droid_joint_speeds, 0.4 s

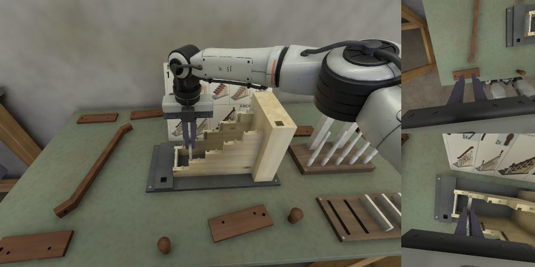R joints 99 1 -107 56 -72 81 53, 555 -7 830, 0 0 -100, -2 -100 0, 7. L joints 101 74 -79 109 -80 109 37, 389 379 953, 0 0 -100, 0 -100 0, 22. Torso joints 261. Base. Head -5 42. Camera 153 -7 1236, 74 -6 -67, -8 -100 0

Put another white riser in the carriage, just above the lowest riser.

[-0.01, 0.01, 0.00, 0.00, 0.00, 0.00, -0.01, 1.00, 0.00, 0.00, 0.00, 0.00, 0.00, 0.00, 0.00, 0.83, 0.000, 0.000, 0.000, 0.000, 0.00, 0.00]
